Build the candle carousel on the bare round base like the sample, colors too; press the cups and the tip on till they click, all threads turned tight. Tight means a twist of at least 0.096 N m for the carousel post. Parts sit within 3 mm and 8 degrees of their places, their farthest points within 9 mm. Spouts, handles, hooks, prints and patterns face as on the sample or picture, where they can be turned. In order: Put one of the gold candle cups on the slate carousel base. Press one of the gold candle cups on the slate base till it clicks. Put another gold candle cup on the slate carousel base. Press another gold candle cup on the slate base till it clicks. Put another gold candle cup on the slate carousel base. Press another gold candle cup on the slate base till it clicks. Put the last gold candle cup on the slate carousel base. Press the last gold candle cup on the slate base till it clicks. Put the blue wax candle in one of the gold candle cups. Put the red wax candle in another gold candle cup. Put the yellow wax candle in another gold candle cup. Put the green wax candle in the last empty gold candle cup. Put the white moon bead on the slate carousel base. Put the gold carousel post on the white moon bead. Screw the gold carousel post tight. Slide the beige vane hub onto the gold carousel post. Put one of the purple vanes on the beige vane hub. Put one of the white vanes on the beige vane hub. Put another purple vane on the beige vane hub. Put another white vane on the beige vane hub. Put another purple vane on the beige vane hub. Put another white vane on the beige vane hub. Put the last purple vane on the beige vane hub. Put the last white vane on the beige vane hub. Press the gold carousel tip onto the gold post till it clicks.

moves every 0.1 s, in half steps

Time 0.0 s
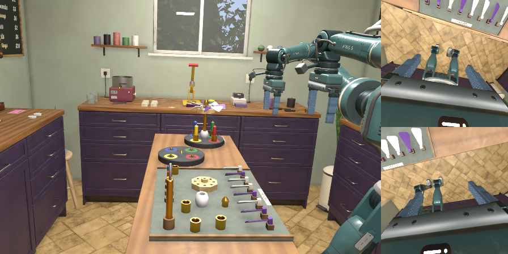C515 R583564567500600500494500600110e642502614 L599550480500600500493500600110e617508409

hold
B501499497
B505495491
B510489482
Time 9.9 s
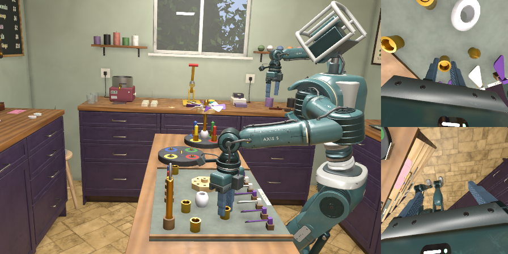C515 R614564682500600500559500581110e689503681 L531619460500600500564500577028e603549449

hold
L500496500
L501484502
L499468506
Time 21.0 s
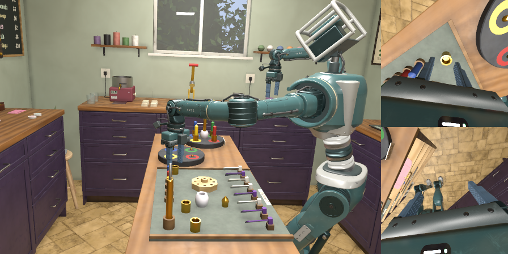C515 R614564682500600500559500581110e689502682 L490612539500600500565500576048e541549485

L501526509
L503532508
L501530502
L502518499
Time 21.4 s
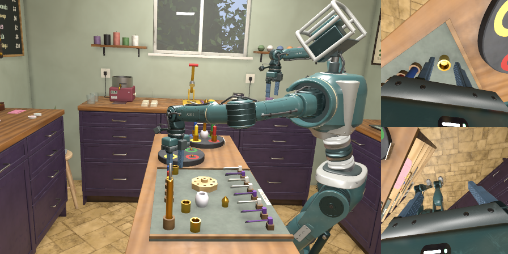C515 R614564682500600500559500581110e689502682 L490618540500600500565500576048e541551486

L500506500
hold
L500500500500500500460
L500500500500500500460
L500500500500500500460
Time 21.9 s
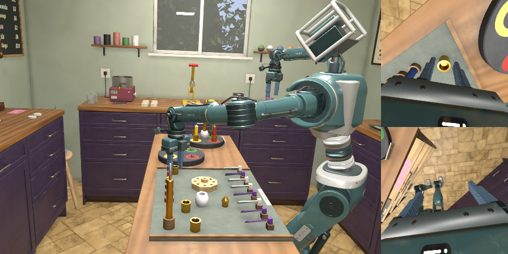C515 R614564682500600500559500581110e689502682 L490618540500600500565500576039e541551486

L500500500500500500461
hold
hold
L500498500
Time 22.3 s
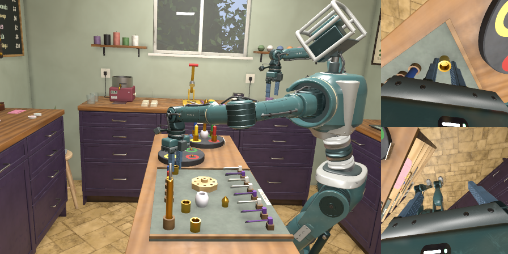C515 R614564682500600500559500581110e689502682 L490618540500600500565500576029e541551486

L501486502
L502472506
L507462526
L514458553
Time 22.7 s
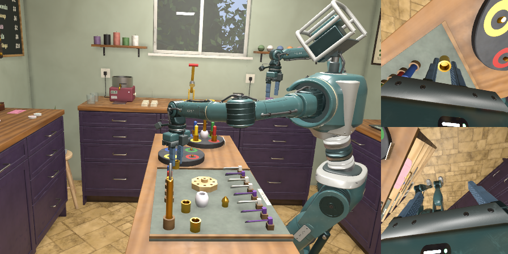C515 R614564682500600500559500581110e689502682 L491612543500600500565500576029e540550486

L520462577
L523470592e472490553
L525476600e472488560
L528478601e472490567
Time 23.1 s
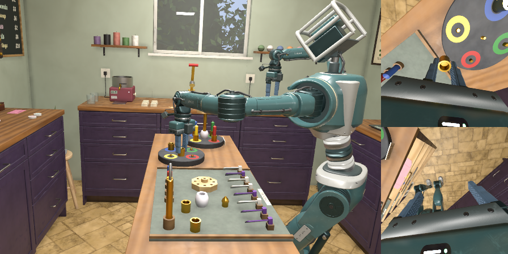C515 R614564682500600500559500581110e689502682 L496606563500600500565500576029e535548497

L529478602e474494571
L528478601e479494575
L526480602502500499500e482494580
L527482599e486494582
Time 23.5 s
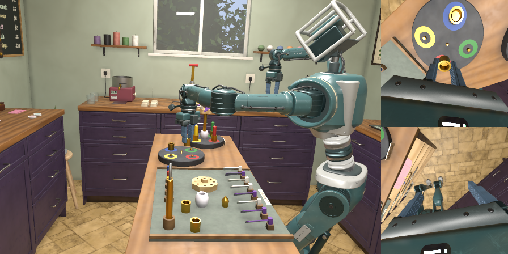C515 R614563682500600500559500581110e689502682 L502602584501600500565500576029e530546513

L524490587e492496574
L520498573e496498561
L515510554
L509520537
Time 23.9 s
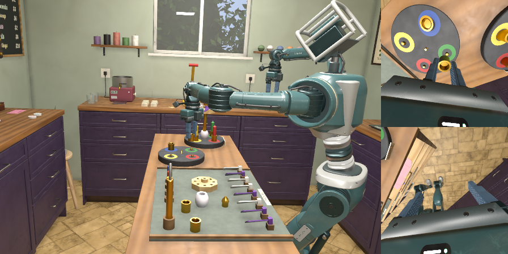C515 R614564682500600500559500581110e689502682 L506602599501600500565500576029e529546527

L505530518
L502530506
L502518499
hold
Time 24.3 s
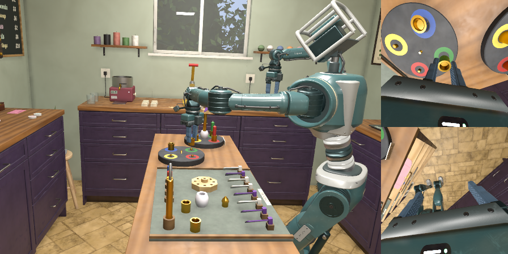C515 R614564682500600500559500581110e689502682 L506607600501600500565500576029e529549529

hold
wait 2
L499508498
L499518498501498497500
L499524498
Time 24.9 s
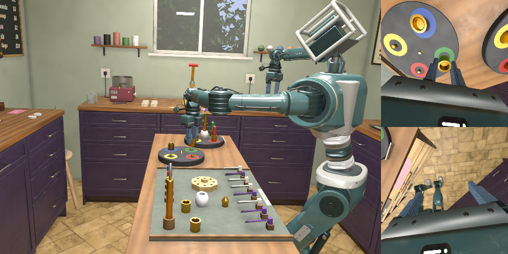C515 R614564682500600500559500581110e689502682 L506609600501600500565499576029e529550529

L500524500502500499500
L502522499
L502520499
L500508500
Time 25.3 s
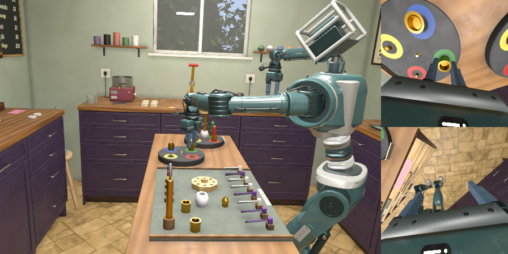C515 R614564682500600500559500581110e689502682 L506613600502600501565498576029e529552528

L500504500
hold
L500502500
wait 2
L500504500500500500510
L500504500500500500508
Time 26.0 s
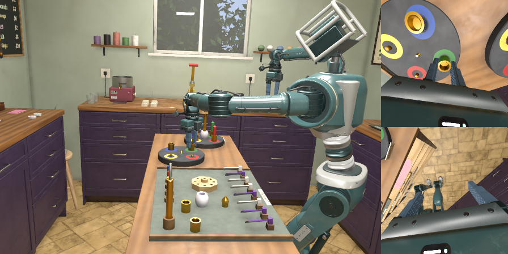C515 R614564682500600500559500581110e689502682 L506613600501600501565498576029e529552528

hold
hold
L500492500
L500484500
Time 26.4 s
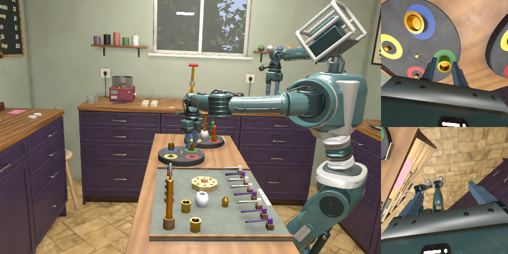C515 R614564682500600500559500581110e689502682 L506613600502600501565498576037e529552528

L500476500
L500474500
L500480500
hold
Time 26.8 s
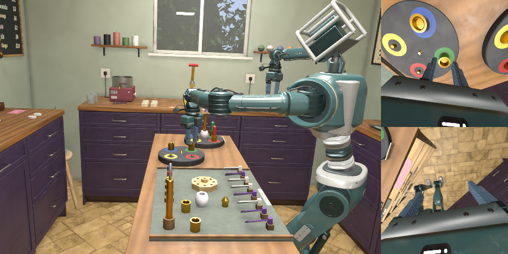C515 R614564682500600500559500581110e689502682 L506608600502600501565498576037e529550528

hold
L500500500500500500481
hold
hold
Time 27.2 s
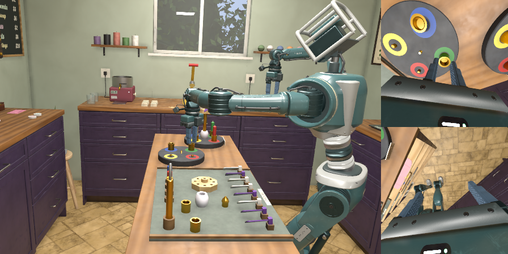C515 R614564682500600500559500581110e689502682 L506608600502600501565498576024e529550528

hold
hold
L500506500
L500514500
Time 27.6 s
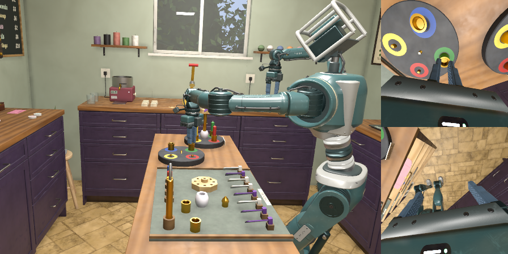C515 R614564682500600500559500581110e689502682 L506609600502600501565498576018e529550528

L500522500
L500524500e499500506
L500532500e500508504
L500538500e500516504
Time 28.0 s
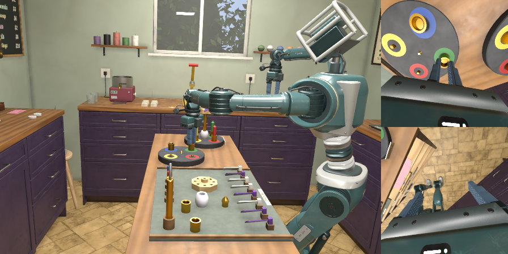C515 R615563681500600500559500581110e689502682 L506609600501600501565498576018e529550528

L500540500e501516502
Le501516502
hold
hold
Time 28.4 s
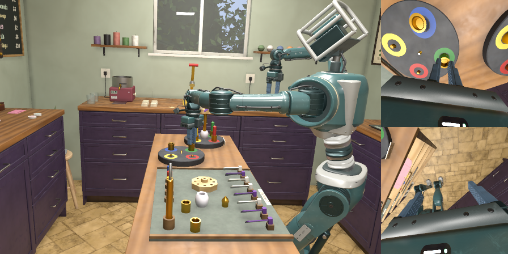C515 R615563681499600500559500581110e689502682 L506609600500600501565499576018e529550529

hold
hold
L500522500
L499504498
L498482485501498497500
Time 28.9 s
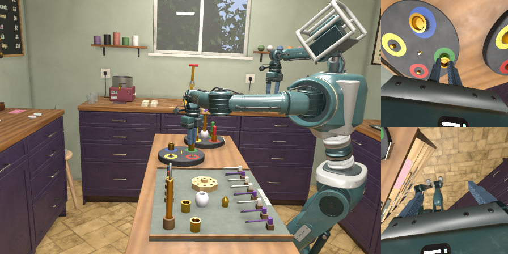C515 R614564682500600500559500581110e689502682 L506609599501600500565499576018e529550528

L498462466502494499531
L498460433500488500500
L497476405500484500500
L495492390500482500500e515490396
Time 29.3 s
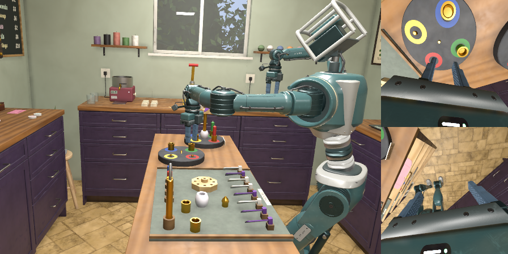C515 R614563682500600500559500581110e689502682 L506603587501600501559499581039e530548515

L496498384500482500500
L497500386499480498500
L496502384499480498500
L494502386500480500500
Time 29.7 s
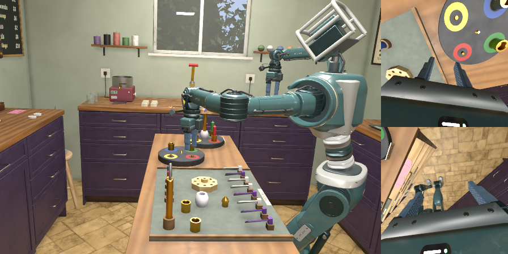C515 R614564682500600500559500581110e689502682 L505603559501600501545499589048e536547494

L494500386500482500500
L497500386497482499500
L496502384497480499500
L496502384498480501500
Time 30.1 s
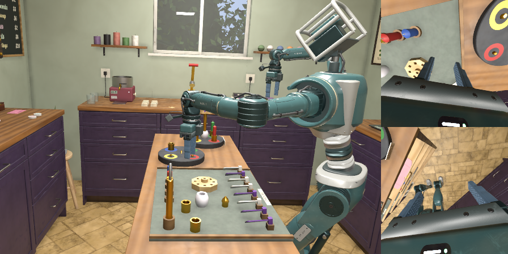C515 R614564682500600500559500581110e689502682 L504603535501600501532499595048e547547477

L496502384500482500500
L494502386500482500500
L494502386500480500500e557502452
L496500384498480501500e554504459
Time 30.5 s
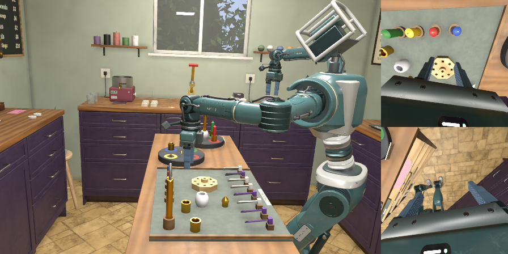C515 R614564682500600500559500581110e689502682 L503604510500600501518499598048e560547464

L497500386497480499500e550504464
L495500387497480499500e545502470
L496502384500482500500e542500473
L496504384500482500500e538500478
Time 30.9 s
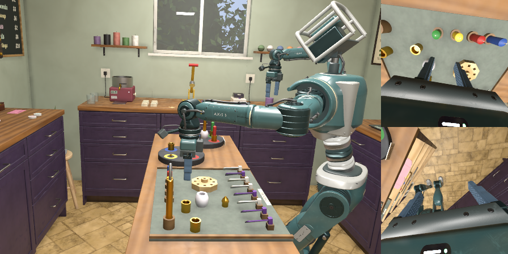C515 R614563682500600500559500581110e689503681 L503603486500600501504499600048e571547458

L496508389498482501500e530500484
L497518405498484501500e519502488
L496526427498488501500e510500494
L499534458497492499500e502500496
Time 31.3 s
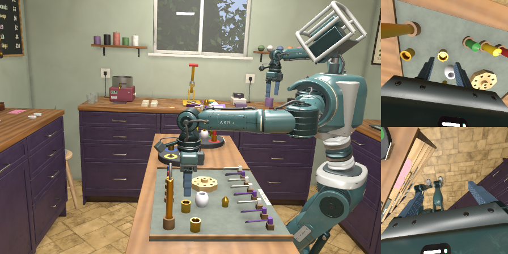C515 R614563682500600500559500581110e689503681 L502608468500600501494499600048e576548456

L499534484e497500499
L499522498e497500499
L500508500e500500500
Le502500499
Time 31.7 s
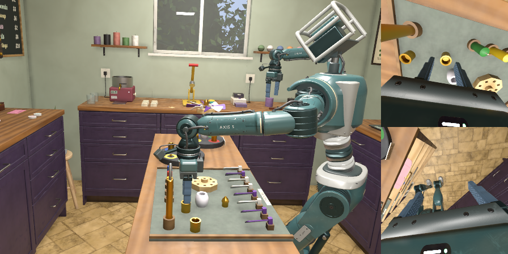C515 R614564682500600500559500581110e689503681 L502612467500600500493500600048e575547456

hold
hold
L499512506
L500526507501502502500
L499534506
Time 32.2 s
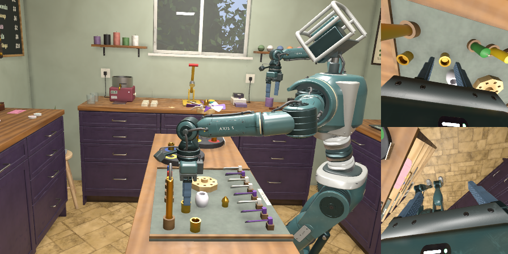C515 R614564682500600500559500581110e689503681 L502614468500600500493500600048e575548456

L500532500
L500520500
hold
hold
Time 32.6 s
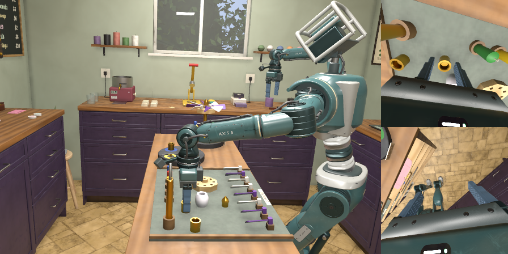C515 R614564682500600500559500581110e689503681 L502619468499600500494500600048e574548456

L500498500500500500460
L500500500500500500460
L500500500500500500460
L500500500500500500465
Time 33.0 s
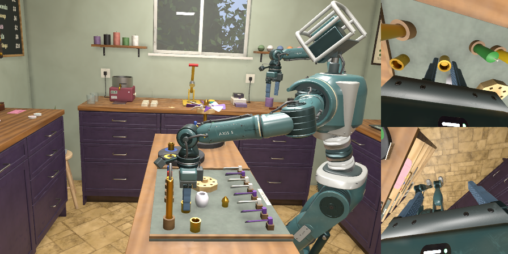C515 R614564682500600500559500581110e689503681 L502619468499600500494500600031e574547456

hold
hold
L500496500
L499484503
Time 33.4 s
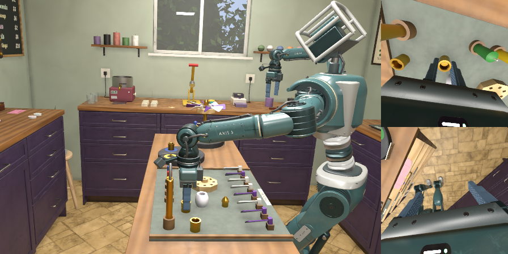C515 R614564682500600500559500581110e689503681 L502618468499600500494500600029e574547456

L497468511
L495458534
L491454560
L485458585
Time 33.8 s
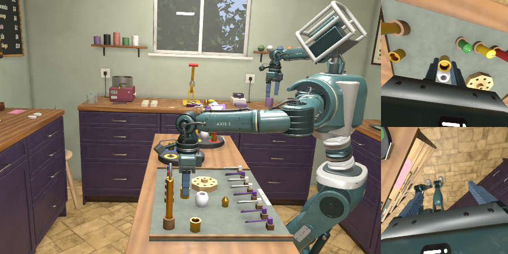C515 R614564682500600500559500581110e689503681 L501611474499600500494500600029e574547457

L483462601
L482468606
L483470608
L484472609502500499500
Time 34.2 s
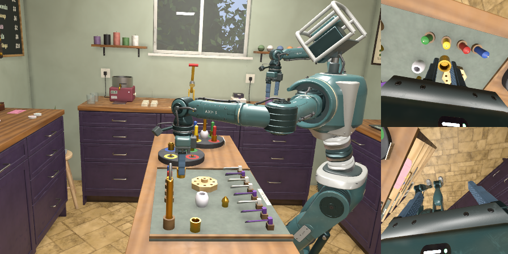C515 R614564682500600500559500581110e689503681 L497602499499600500494500600029e564547462

L483474608
L484480602
L486484594e451494545
Re498494501 L487492584e455490545
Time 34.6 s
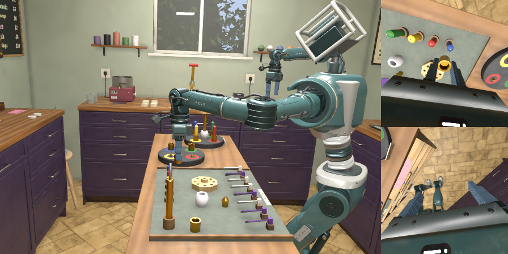C515 R614563682500600500559500581110e689502682 L494599518500600500494500600029e552547471

L486496580
L484500588
L484500602
L482502611
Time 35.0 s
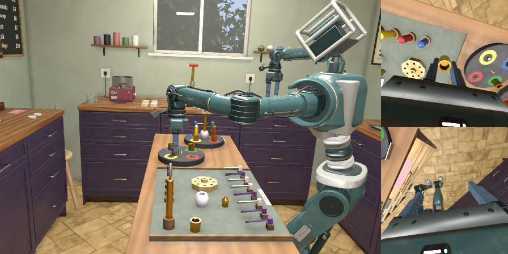C515 R614564682500600500559500581110e689502682 L490598540500600500494500600029e542546483

Re499500498 L483502612e453494584
L483500612e458492588
L482500611e465492591
L486506598e472498586
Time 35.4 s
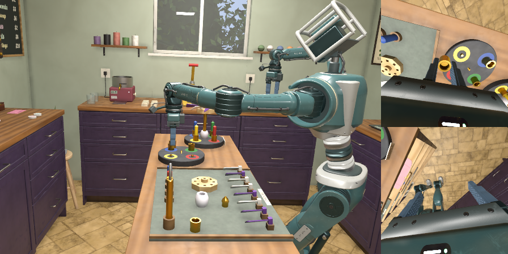C515 R614564682500600500559500581110e689502681 L486598560500600500494500600029e533545502

L488512583
L491518560
L492526540
L496534519
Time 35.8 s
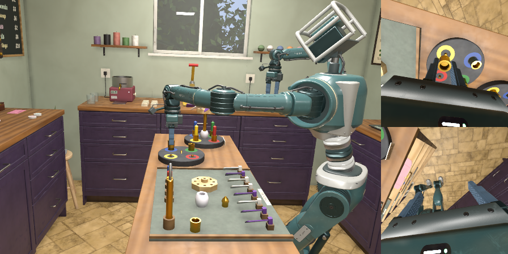C515 R614563682500600500559500581110e689502681 L484603575500600500494500600029e530547515

L499532506
L500520500
hold
hold
hold
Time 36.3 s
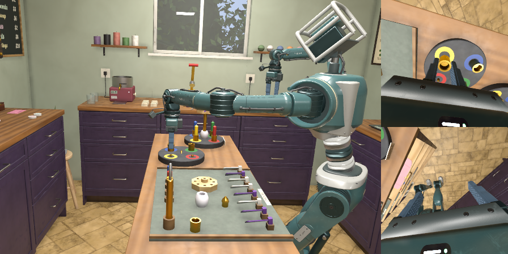C515 R614564682500600500559500581110e689502681 L484607575500600500494500600029e530549516

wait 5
L501510497
L502518499501498502500
L500524500
L500526500
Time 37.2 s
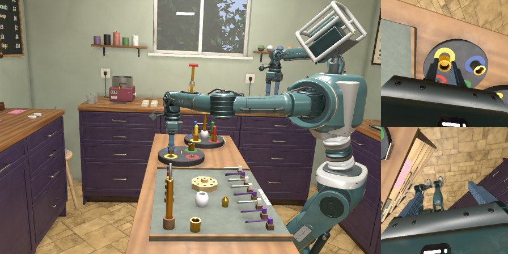C515 R614564682500600500559500581110e689502681 L484610575499600501493499600029e530550515

L500524500
L500518500
hold
L500502500
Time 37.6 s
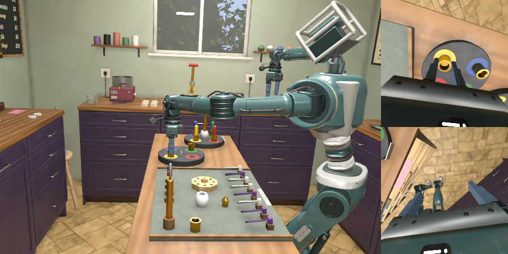C515 R614564682500600500559500581110e689502681 L484613575499600501493499600029e530551515

hold
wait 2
L500502500500500500510
L500502500500500500508
hold
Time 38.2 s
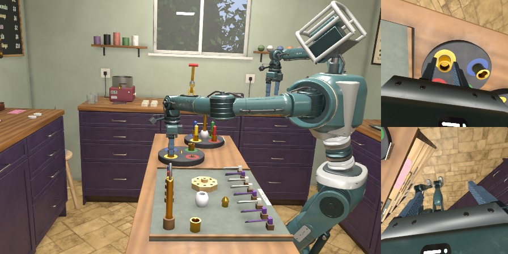C515 R614564682500600500559500581110e689502681 L484613575499600501493499600038e530551516

hold
L500494500
L500484500
L500476500
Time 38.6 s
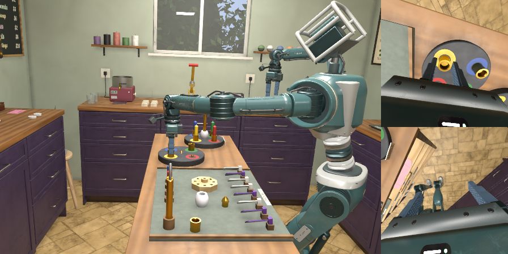C515 R614564682500600500559500581110e689502681 L484613575499600501493499600037e530551515

L500474500
L500480500
hold
hold
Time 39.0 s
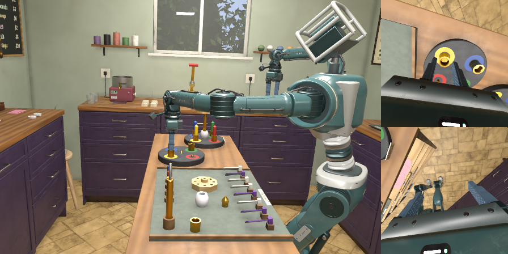C515 R614564682500600500559500581110e689502681 L484608575499600501493499600037e530550515

L500500500500500500482
hold
hold
hold
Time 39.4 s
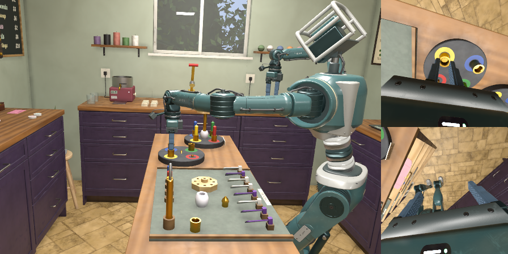C515 R614564682500600500559500581110e689502681 L484608575499600501493499600018e530550515

L500502500
L500508500
L500514500
L500520500
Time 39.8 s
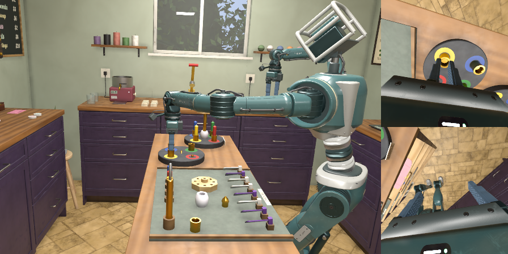C515 R614564682500600500559500581110e689502681 L484609575499600501493499600019e530550515

L500524500
L499532498
L499538498
hold
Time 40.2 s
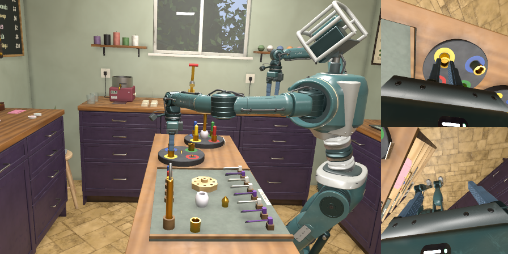C515 R615563682499600500559500581110e689502681 L484609575499600501493498600019e530551515

L501538497
hold
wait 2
L499522498
L501506497
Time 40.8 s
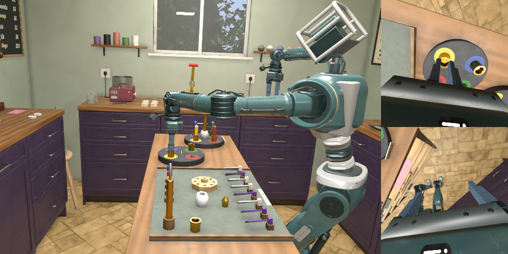C515 R615564682500600500559500581110e689502681 L484609575499600501493499600019e530551515

L501484487e502484485
L505462471500500500529
L510458441
L515476415
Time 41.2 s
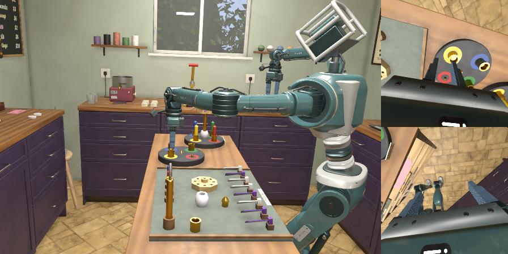C515 R614564682500600500559500581110e689502681 L485604569499600501493499600030e531547509

L516490398
L518496394
L520500393499500498500
L520502393
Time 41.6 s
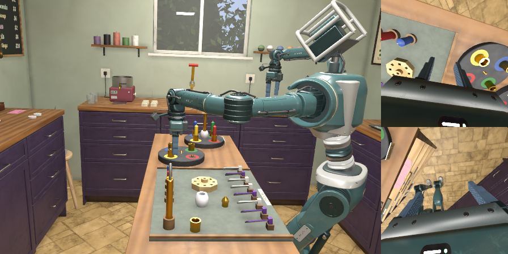C515 R614564682500600500559500581110e689502681 L490603544499600501493499600048e539547489

L518502394
L518502394
L520502393499498498500
L520500393
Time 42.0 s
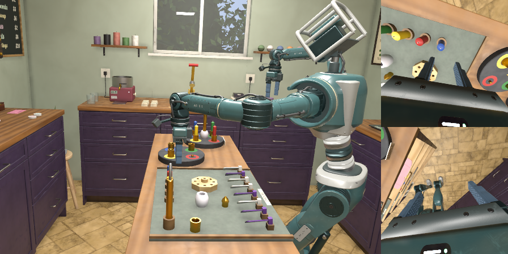C515 R614564682500600500559500581110e689502681 L494603521500600501492499600048e550547474

L518500394
L518500394
L520502393
L520502393e556502458
